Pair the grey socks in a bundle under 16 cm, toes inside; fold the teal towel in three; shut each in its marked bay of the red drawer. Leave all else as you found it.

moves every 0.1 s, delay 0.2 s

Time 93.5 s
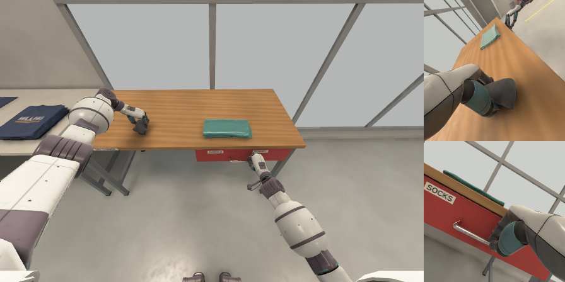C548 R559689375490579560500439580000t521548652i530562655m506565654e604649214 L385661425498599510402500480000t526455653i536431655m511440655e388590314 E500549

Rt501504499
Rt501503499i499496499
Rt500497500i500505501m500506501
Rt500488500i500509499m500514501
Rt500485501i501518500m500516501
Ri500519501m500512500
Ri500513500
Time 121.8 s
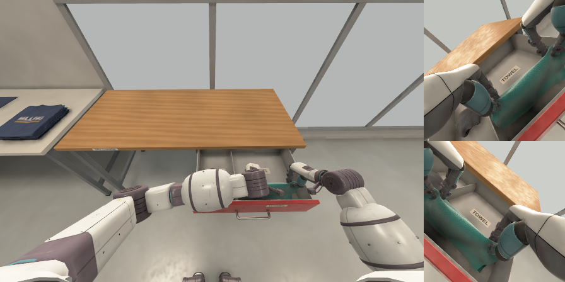C548 R601675335500600499478501598002t524537653i530561654m510560654e628632200 L548676335499600499478499403002t522459654i529436655m503438655e429635293 E500549

R500522526 L500521527e501498503
R501522526 L500522528e502498503
R501521526 L500522527e503498503
R501520527 L500521527e504498504
R500521526 L499520527e505498504
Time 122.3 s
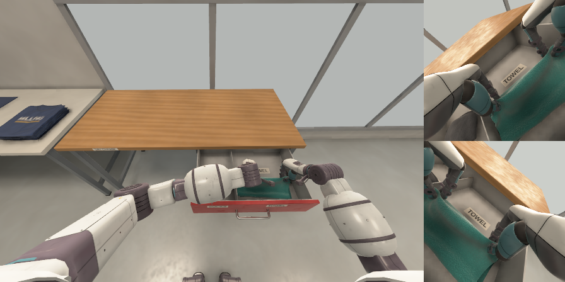C548 R601688351500600499478501597002t524537653i530560654m510560654e624637213 L548689350499600499478499403002t522459654i529436655m503438655e430634295 E500549

R500519522 L499518524e504498503
R500514518t502537486i498476488 L499514520i499527487e504498503
R501507510t501527491i499488494m496497497 L499508511t502470488i500516493m503506495e502499502
Rt499506498i500510500m497512500 Lt500494497i500493499m503488499
R500499500t498492500i500523501m497523501 L500499501t499511499i500479500m502477500
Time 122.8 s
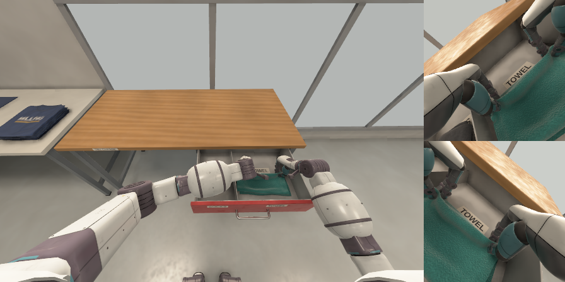C548 R601695359500600499478501597003t523537653i530561654m510560654e620640222 L548696359499600499477499403002t523459654i530436655m503437655e432633297 E500549

Rt498488500i499525499m498521500 Lt498515499i498478500m502482499
Rt498486501i499522498m498520500 Lt498517499i499479498m502481499
Rt499494500i500509499m499509500 Lt499508500i500491499m501492500
Ri500501501 Lt500501500i500499499m500496500
Rt500501500 Li500503501m499501501
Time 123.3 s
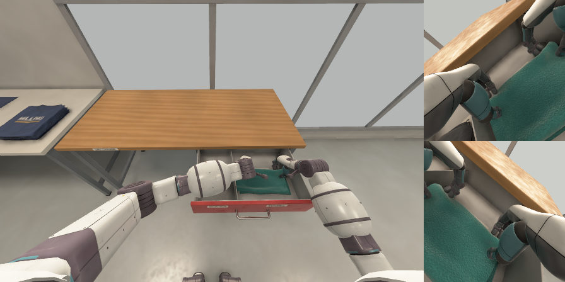C548 R601695360500600499478501597042t521527653i530591654m505589654e620640222 L548696359499600500478499403045t521474653i530409654m506410654e432633297 E500549

hold
Ri500499500 Lm500501500
hold
hold
R500492500 L500490500
R500484500 L500478500
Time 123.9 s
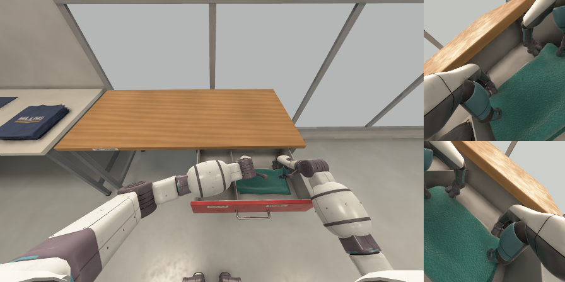C548 R601695360500600499478501597040t521528653i530588655m506589654e620640222 L548696360499600500478499403040t521473653i530412655m506412654e432633297 E500549

R500475500 L500467500
R500471499 L499463499e497490511
R500467497501501500500 L500459500e497488513
R500467492503502501500t500501500i500497500m500499500 L500459501e499488513
R500471482507503501500t500504500i500494500m500495500 L500460500e500489512
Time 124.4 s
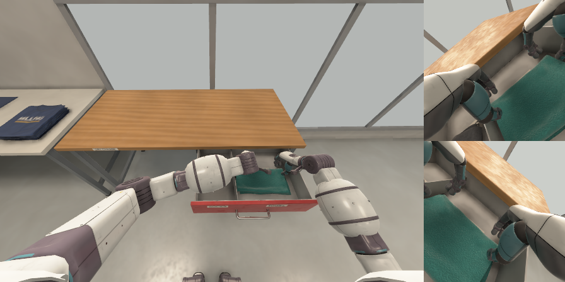C548 R601680359500600501479499598040t521528653i530588655m506589654e624638222 L548677359500600500478500403040t521473653i530412655m506412654e431629301 E500549

R499475475511504501500 L498458500e499488512
R498482469513505502500t500504500i500494500m500495500 L491459498e493488511
R498487468514506502500t500503500i500494500m500495500 L481462499e484488508
R499490467514506501500t500503500i500494499m500495500 L466472499e470490502
R498490467514506501500t500503500i500494499m500495500 L454481498e457491496
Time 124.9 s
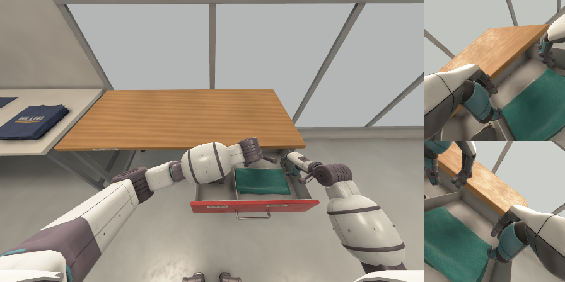C548 R600670347498598520487480597028t521532653i530580655m506582654e619638200 L544658359500600500478500403040t521473653i530412655m506412654e427623307 E500549

R498491466514506501500t500504500i500495500m500495500 L447488498499501500500e450492490
R498491465514506501500t500504500m500495500 L445489498e448491487
R497493461514505501500t500504500i500496500m500495500 L445490497500501500500e448489485
R495497457514504501500t500504500i500495500m500495500 L446491497e449487484
R494500455513503501500t500504500i500495500m500495500 L447490497499501501500e450484482
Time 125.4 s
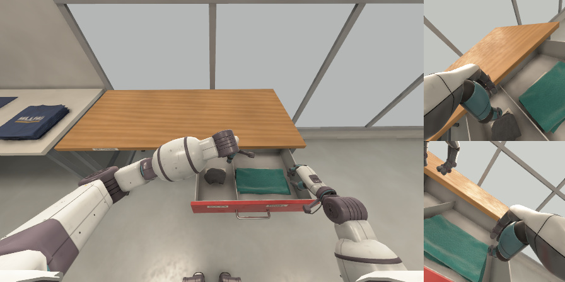C548 R600664329499590544497456590016t521537653i530573655m506575654e603637169 L517650358500600500476500403040t521473653i530412655m506412654e402618301 E500549

R493503454511502500500t500504500i500495500m500495500 L447490498e451482480
R492505455510501500500t500504500i500495500m500495500 L446491497499501500500e451480477
R492507455510500500500t500504500m500495500 L446491497e451479475
R492507455510500500500t500504500m500496500 L446489498500501500500e453476474
R491509456509499500500t500504500 L447490498e455473472
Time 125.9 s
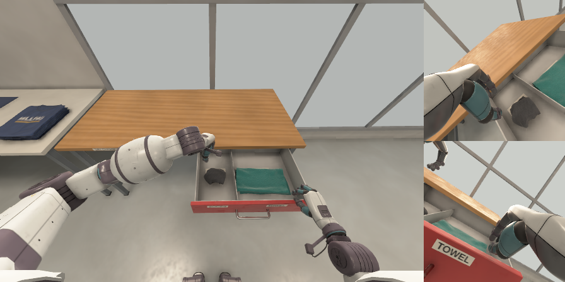C548 R596664306500579562500438579002t522543653i530566655m506567655e595619141 L488645356500600500475500403040t521473653i530412655m506412654e375609290 E500549

R490517463506499501500t500504500 L447491497e456471470
R489524472504499502500t500504500 L446490498
R488530485500498502500t500504500 L446491498499501500500
R488531496497498502500t500503499i500497499m500499499 L446490498
R490531503495498503500t501514495i500490496m500495498 L446490498500501500500
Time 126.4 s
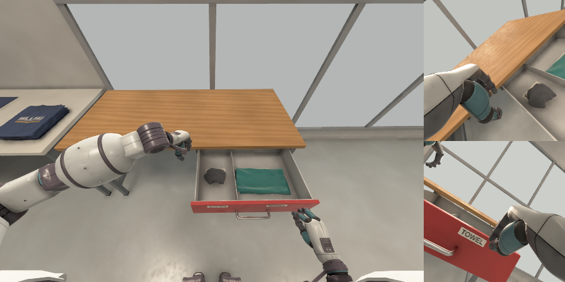C548 R590674290497573568500432573000t522549653i530565655m506565654e600605131 L457638355500600500473500404040t521473653i530412655m506412654e352593273 E500549

R490532504495498503500t503526489i499481492m501491496 L447490498
R490530505495497502500t502520492i499486494m501494497 L449491497e472459466
R491528504495498502500t502511496i500491496m500499499 L453491498500501499500
R492523504495498502500t501503499i501496499m500502501 L463493498
R494517503t500498500i501499500m500503502 L474495499
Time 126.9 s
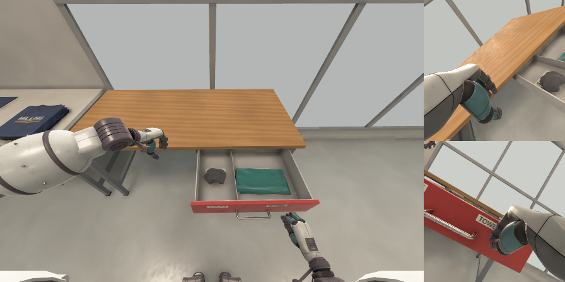C548 R584690291491578562500438578000t521552652i530564654m506561653e602611138 L430633353500600501471501404040t521473653i530412655m506412654e336573254 E500549

R497509502498499501500m500502501 L487498500
R500503500i500499499
L500500500
Rt501507498i500495498m500498499
Rt503520492i499486494m500494497
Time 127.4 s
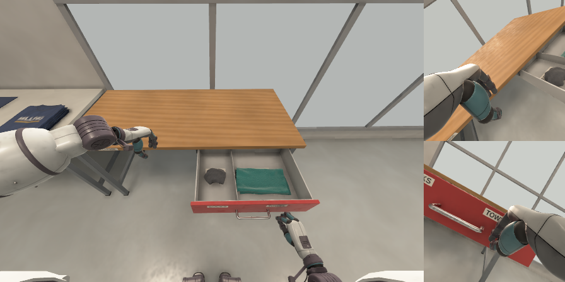C548 R583694292490579560500440580000t521549652i530564654m506563654e603613140 L425632353501600500471500404040t521473653i530412655m506412654e333567249 E500549

Rt503524490i499483493m501492496
R500500504t502516494i499489496m501496498
R500500511t501507497i498495498m500499500
R500500516t500499500i497501500m499501501
R500500518t500497500i499502500m499502501
R500500519
